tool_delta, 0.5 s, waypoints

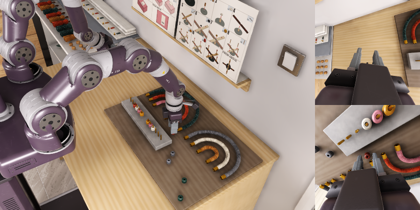R 68 927 874, 0 100 0, -18 0 98, 31. L -202 770 1230, 49 72 49, 30 39 -87, 36. Base. Camera 973, 0 67 74, 100 0 0

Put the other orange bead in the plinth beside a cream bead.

R498498522500500500500 L500500500 B500500500
